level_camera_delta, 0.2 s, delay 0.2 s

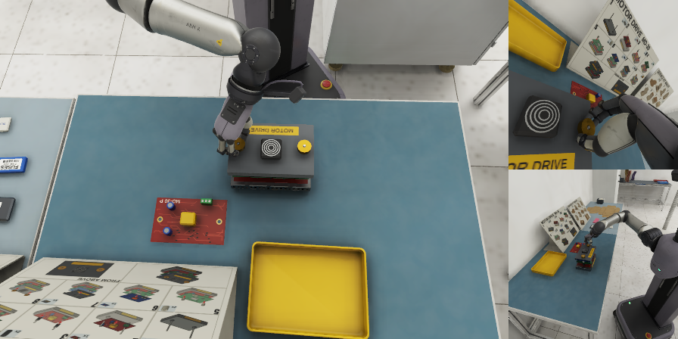R -62 653 311, 0 100 1, -61 1 -79, 20, tips 13 23 104, 20 56 106, 5 54 105, -9 34 50. Base. Camera 775, -4 93 36, 100 5 0

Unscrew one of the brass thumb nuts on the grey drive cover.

R501499501499393500485t501516495i499491498m500492497r500501497 B500500500
